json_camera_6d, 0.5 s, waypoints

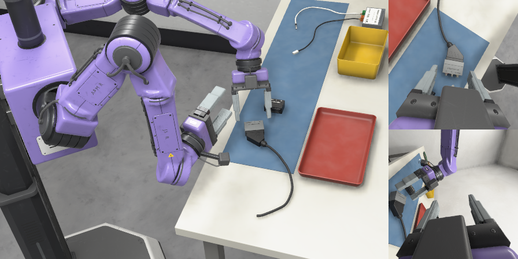R 67 -63 1486, 55 -72 43, -22 -62 -76, 72. L 160 -41 1677, 10 97 23, -99 9 5, 74. Camera 1168, -10 -73 -68
{"right": {"position": [0.067, -0.063, 1.486], "rotation": [-0.809, -0.319, 0.494, -0.218, -0.618, -0.755], "gripper": 0.072}, "left": {"position": [0.160, -0.041, 1.677], "rotation": [-0.024, 0.238, -0.971, -0.995, 0.092, 0.048], "gripper": 0.074}}

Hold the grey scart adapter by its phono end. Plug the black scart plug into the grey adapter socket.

{"right": {"position": [0.067, -0.063, 1.486], "rotation": [-0.809, -0.317, 0.495, -0.219, -0.618, -0.755], "gripper": 0.072}, "left": {"position": [0.154, -0.087, 1.634], "rotation": [-0.025, 0.238, -0.971, -0.994, 0.093, 0.049], "gripper": 0.074}}
